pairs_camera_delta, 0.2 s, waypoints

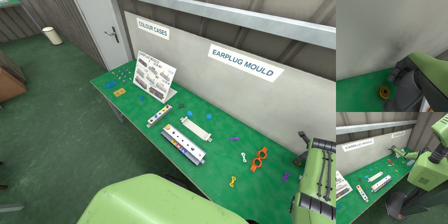R 721 261 601, 0 63 78, 100 7 -5, 39, tips 15 20 124, 24 74 125, 6 74 125, -10 40 66. Base. Camera 691, 0 -58 -81

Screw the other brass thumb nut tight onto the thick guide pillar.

position x=+5 y=+13 z=+9 grip=-1 thumb thumb_x=+0 thumb_y=+0 thumb_z=+0 index index_x=+0 index_y=+0 index_z=+0 middle middle_x=+0 middle_y=-1 middle_z=+0 ring ring_x=+0 ring_y=+0 ring_z=-1 | base forward=+0 left=+0 turn_left=+0.0
